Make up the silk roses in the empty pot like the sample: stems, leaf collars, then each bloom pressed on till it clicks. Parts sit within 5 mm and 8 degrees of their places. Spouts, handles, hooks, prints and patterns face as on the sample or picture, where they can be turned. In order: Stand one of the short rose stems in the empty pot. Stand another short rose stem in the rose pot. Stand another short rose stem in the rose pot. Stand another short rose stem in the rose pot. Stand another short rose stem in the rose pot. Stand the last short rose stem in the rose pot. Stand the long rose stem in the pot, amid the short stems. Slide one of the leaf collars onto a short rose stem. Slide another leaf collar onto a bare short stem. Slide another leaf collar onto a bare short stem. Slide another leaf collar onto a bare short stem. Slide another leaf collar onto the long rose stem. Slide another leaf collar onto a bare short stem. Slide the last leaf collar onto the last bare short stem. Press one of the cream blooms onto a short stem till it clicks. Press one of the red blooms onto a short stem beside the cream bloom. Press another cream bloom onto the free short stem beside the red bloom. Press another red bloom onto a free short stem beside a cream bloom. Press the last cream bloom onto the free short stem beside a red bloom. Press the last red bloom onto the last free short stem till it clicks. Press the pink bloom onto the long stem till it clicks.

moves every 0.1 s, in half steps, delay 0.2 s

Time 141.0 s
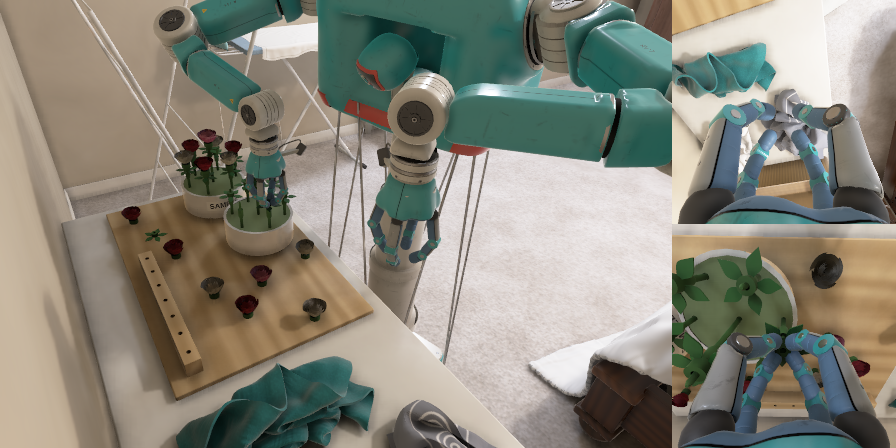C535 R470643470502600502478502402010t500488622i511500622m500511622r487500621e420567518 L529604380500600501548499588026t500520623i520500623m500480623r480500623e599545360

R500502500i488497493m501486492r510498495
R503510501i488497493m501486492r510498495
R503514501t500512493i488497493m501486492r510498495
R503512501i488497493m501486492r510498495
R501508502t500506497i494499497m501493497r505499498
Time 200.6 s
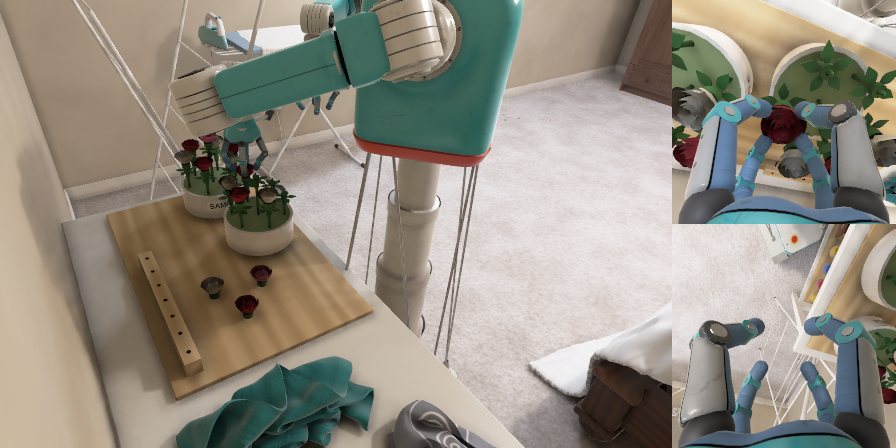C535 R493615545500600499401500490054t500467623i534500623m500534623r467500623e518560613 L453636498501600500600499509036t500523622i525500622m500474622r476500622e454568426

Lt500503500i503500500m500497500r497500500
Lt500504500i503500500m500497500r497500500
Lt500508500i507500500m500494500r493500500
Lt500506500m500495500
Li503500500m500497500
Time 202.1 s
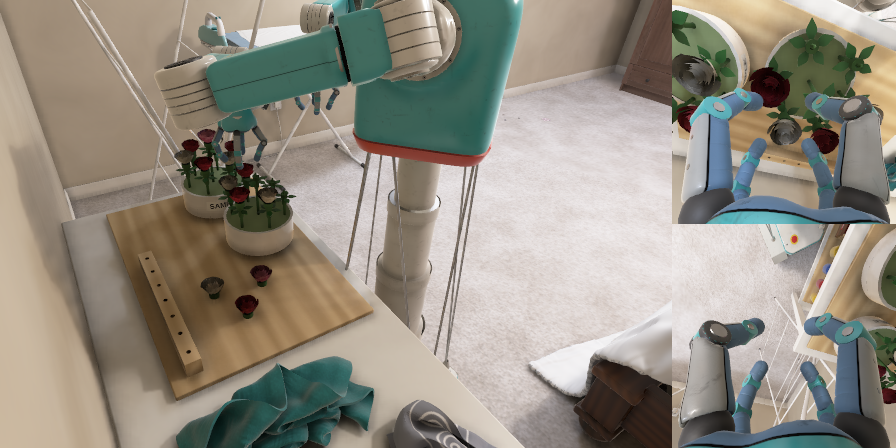C535 R493616545500600499401500490054t500467623i534500623m500534623r467500623e518560613 L451625487500600500600500509059t500536623i536500623m500464623r464500622e451562414

L489512399e519500401
L488520402
L486530403
L487536405
L488544411
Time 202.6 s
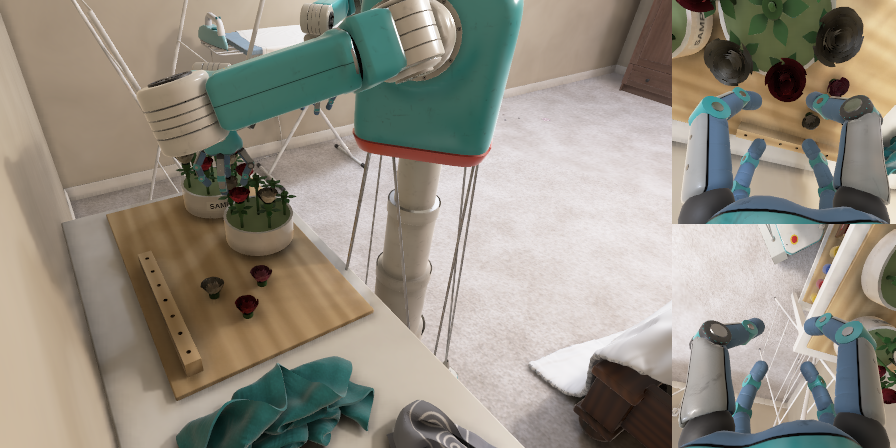C535 R493616545500600499401500490054t500467623i534500623m500534623r467500623e518560613 L447629459500600500599500510059t500536623i536500623m500463623r463500622e457560389

L487552414
L488562420500498500500
L491570428
L495574444
L496576459499500503500
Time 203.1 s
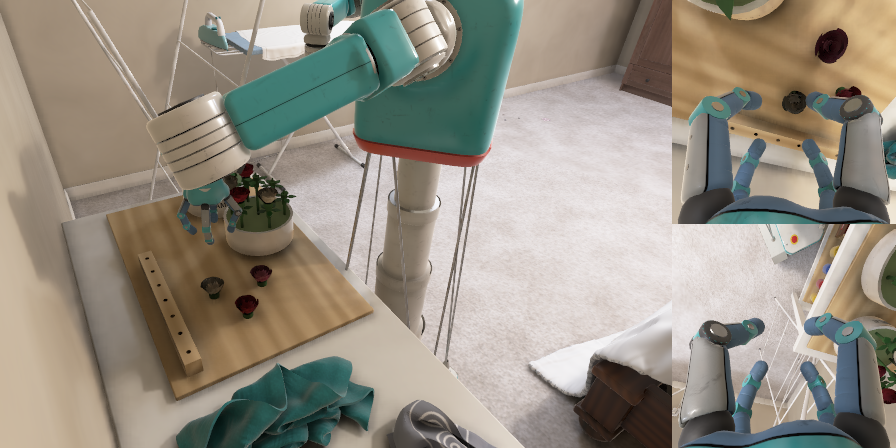C535 R493615545500600499401500490054t500467623i534500623m500534623r467500623e518560613 L444645437501600500599499511059t500536623i536500623m500463623r463500622e466563374

L497562477
L500544491
L501522497
hold
hold
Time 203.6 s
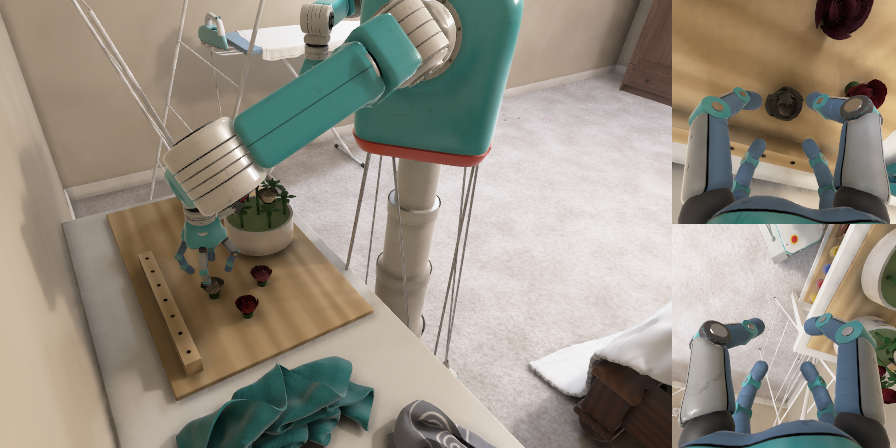C535 R493616545500600499401500490054t500467623i534500623m500534623r467500623e518560613 L443660431500600500599500511059t500536623i536500623m500463623r463500622e469569373

hold
L502498499
L502506499
L503520501
L504528503502498499500
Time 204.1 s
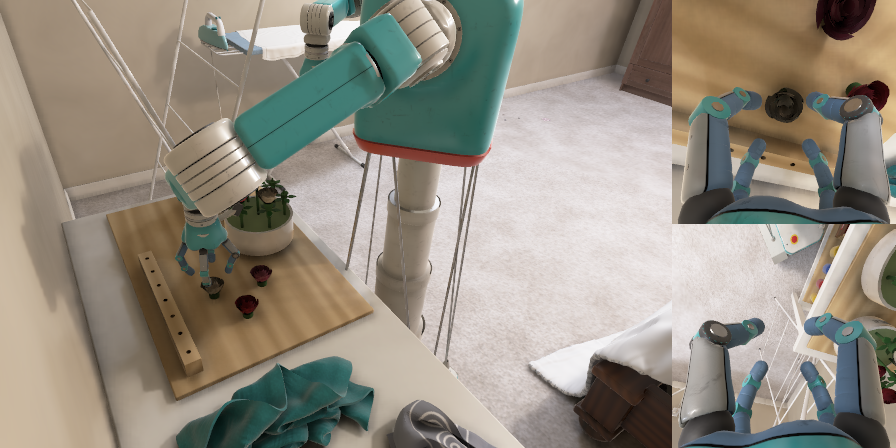C535 R493615545500600499401500490054t500467623i534500623m500534623r467500623e518560613 L443661431500600500599500511059t500536623i536500623m500463623r463500622e469570374

L503532501
L502528499500500500500
L502520499
L502510499
hold
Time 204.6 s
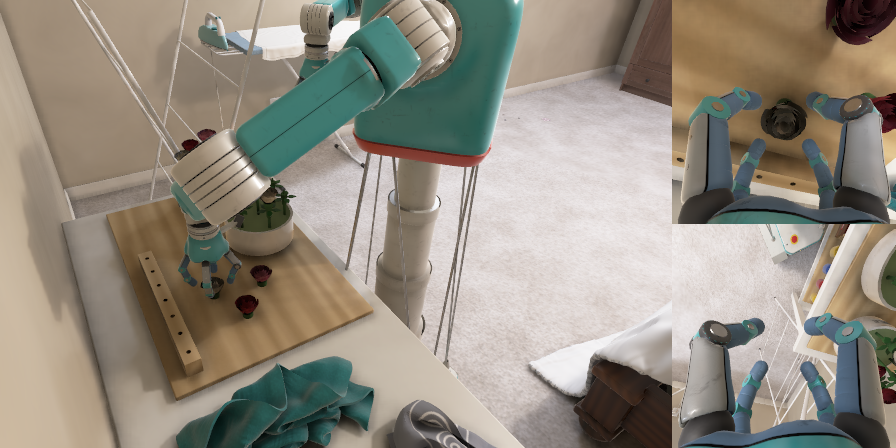C535 R493615545500600499401500490054t500467623i534500623m500534623r467500623e518560613 L443669431500600501599500512059t500536623i536500623m500463623r463500622e469574376

hold
Lt500496500i497500500m500504500r503500500
Li496500500m500505500r504500500
Lt500496500
Lt500496500i496500500m500505500r504500500
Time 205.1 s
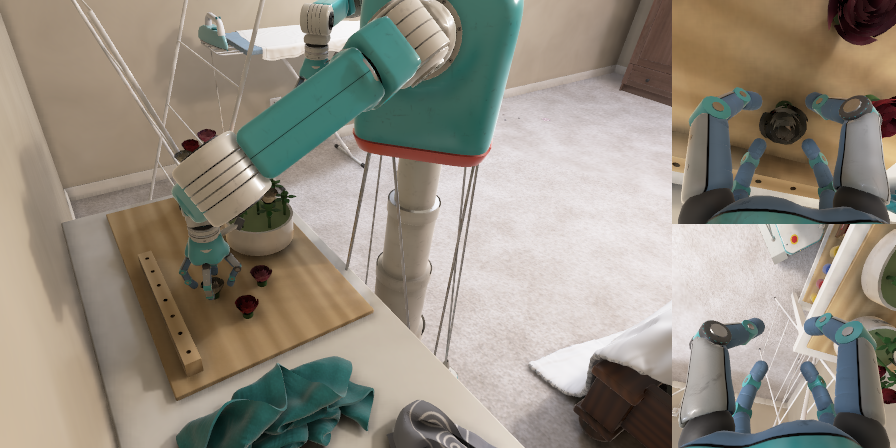C535 R493616545500600499401500490054t500467623i534500623m500534623r467500623e518560613 L443669431500600501599500512054t500534623i534500623m500466623r465500623e469575376

Lt500496500i496500500m500505500r504500500
Lt500496500
Lt500496500i496500500m500505500r504500500
Lt500496500m500504500
Lt500496500i496500500m500505500r504500500
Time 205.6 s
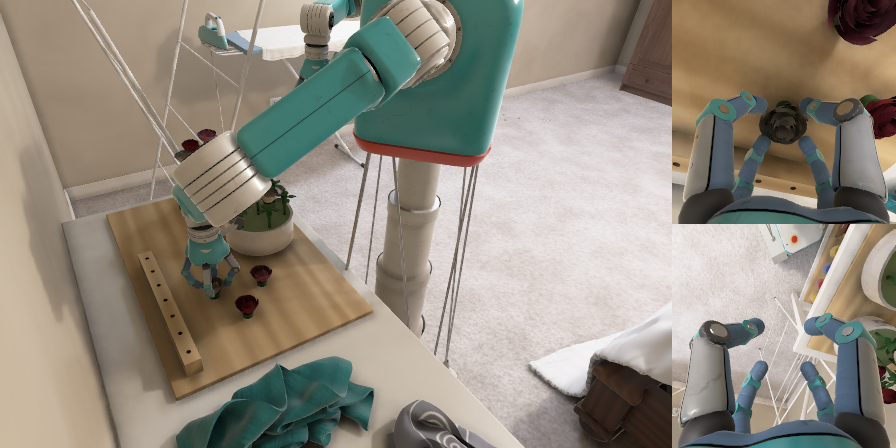C535 R493616545500600499401500490054t500467623i534500623m500534623r467500623e518560613 L443669431500600501599500512043t500528623i529500623m500472623r470500622e469575376

Lt500501500i496500501m500499500r504500501
Lr499500501
Lt500495499i496500499m500507498r505500499
Lt500485495i482500492m500522492r519500492
Lt500477489i471500483m500532483r531500483
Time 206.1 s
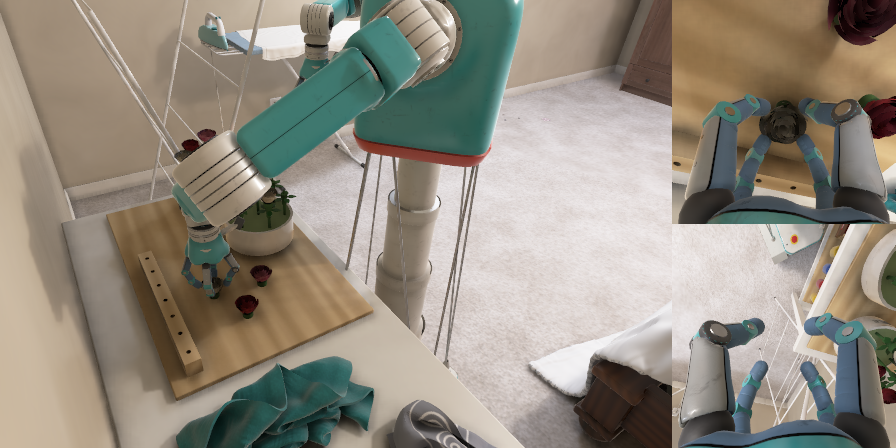C535 R493616545500600499401500490054t500467623i534500623m500534623r467500623e518560613 L443669431500600501599500512042t500527623i526500624m500472623r472500623e469575376

Lt500475487i468500480m500534479r534500480
L501494502t500476487i469500481r532500481
L501484502i470500482m500533480r531500482
L501460502500498500500
L505436504500494500500
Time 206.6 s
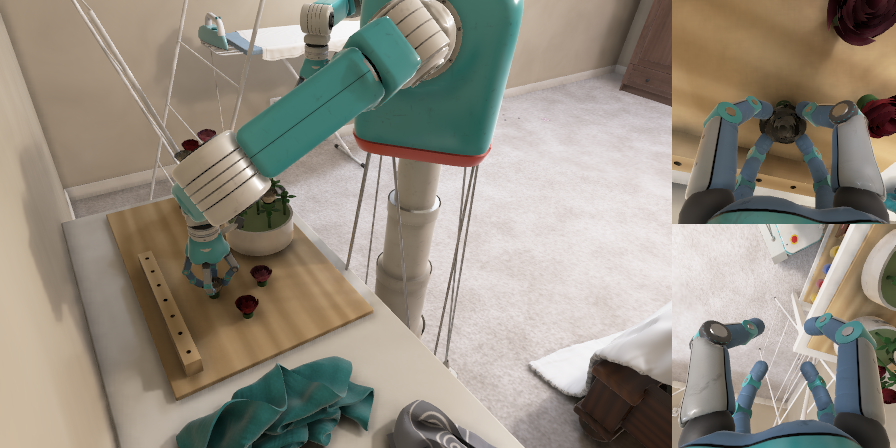C535 R493616545500600499401500490054t500467623i534500623m500534623r467500623e518560613 L443668432500600501599500512035t500524622i523500622m500475622r475500622e469575376

L507414512500492500500
L508400523500490500500
L515398535500488500500
L518404547500486500500
L523412556500484500500
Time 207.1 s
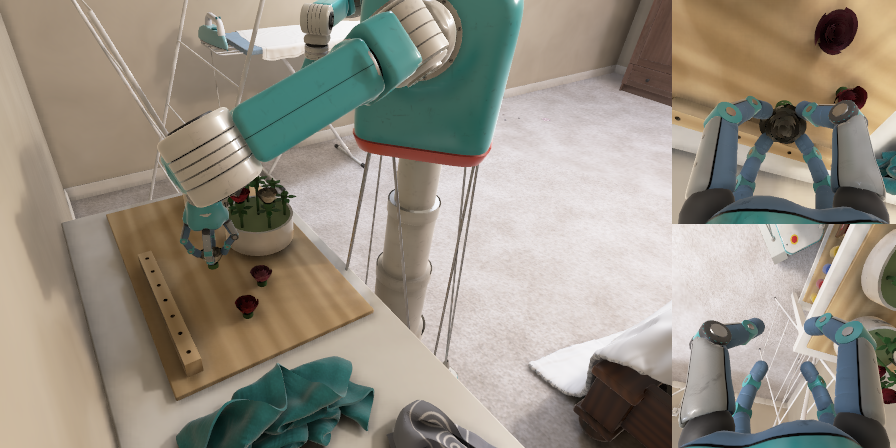C535 R493615545500600499401500490054t500467623i534500623m500534623r467500623e518560613 L445645436500600501598500520035t500524622i523500622m500475622r475500622e467563372

L527418567500484500500
L529428575500486500500
L533436582500486500500
L534446588500484500500
L536456592502484499500
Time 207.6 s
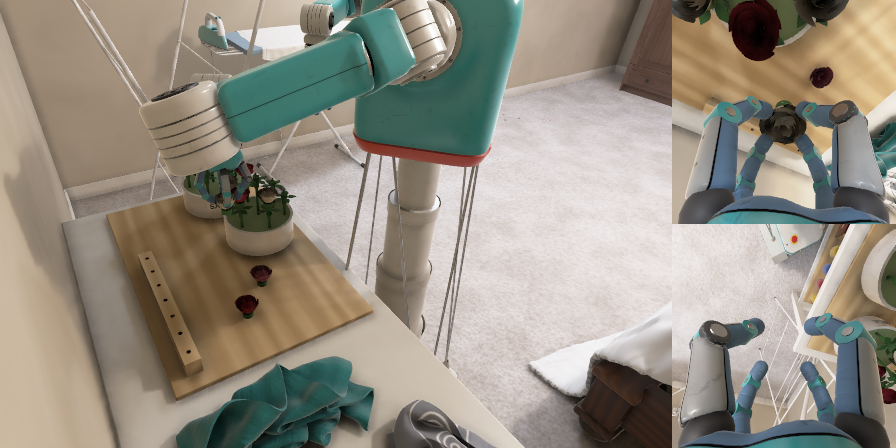C535 R493616545500600499401500490054t500467623i534500623m500534623r467500623e518560613 L452624455499600500594500533035t500524622i523500622m500475622r475500622e459559383

L538466595502484499500
L538476595500484500500
L537490598500486500500
L539504597500488500500
L537524589500488500500
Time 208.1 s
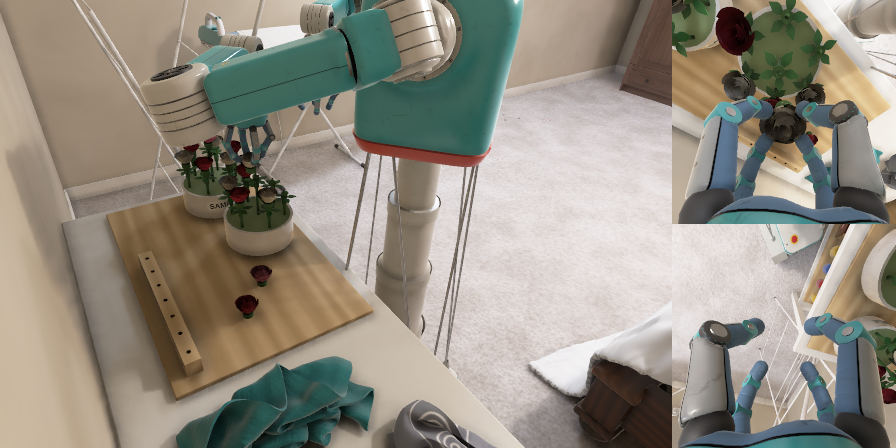C535 R493615545500600499401500490054t500467623i534500623m500534623r467500623e518560613 L461617478500600501589500546035t500524622i523500622m500475622r475500622e453561403

L531540574500490500500
L520546546502494499500
L510540522502496499500
L504522507501498502500
Li471500483
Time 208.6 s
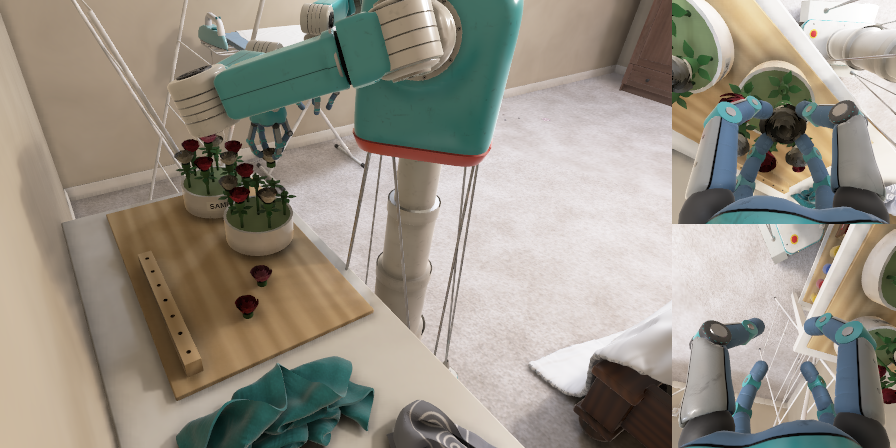C535 R493616545500600499401500490054t500467623i534500623m500534623r467500623e518560613 L469627498500600500584499554035t500524622i523500622m500475622r475500622e455569426

hold
hold
L502512499
L502524499
L502522499
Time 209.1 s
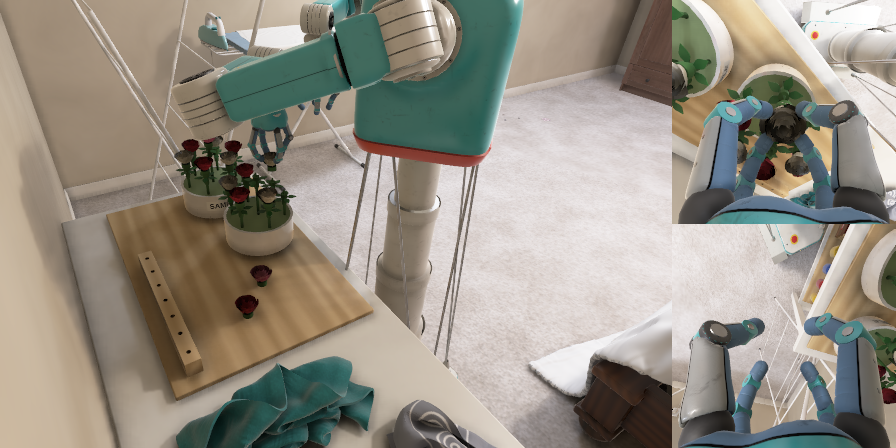C535 R493615545500600499401500490054t500467623i534500623m500534623r467500623e518560613 L469629498500600501584500554035t500524622i523500622m500475622r475500622e455570427

L500516500
L500514500
L502512499
L502506499
hold
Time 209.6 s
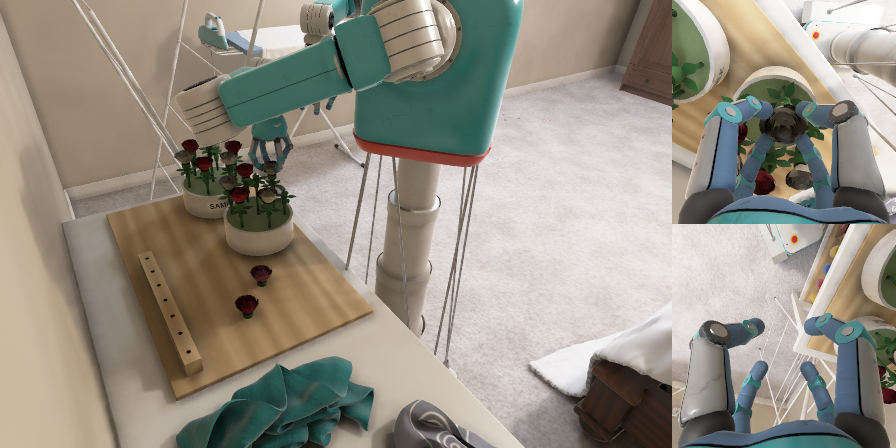C535 R493616545500600499401500490054t500467623i534500623m500534623r467500623e518560613 L469635498500600501584500554035t500524622i523500622m500475622r475500622e456573427

hold
L502504499
L502512499
L502516499
L502518499
L501524497
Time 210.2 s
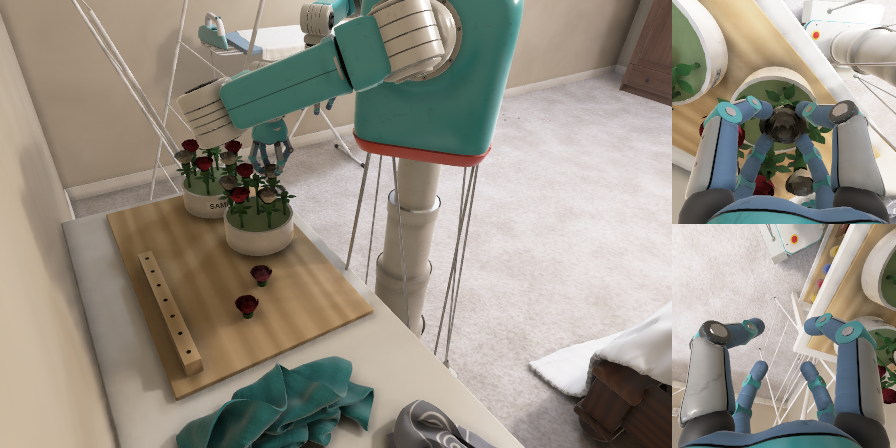C535 R493615545500600499401500490054t500467623i534500623m500534623r467500623e518560613 L469636499500600501584500554035t500524622i524500622m500475622r475500622e457574427

L500526496
L500526496
L502524495
L501510493
L501496493
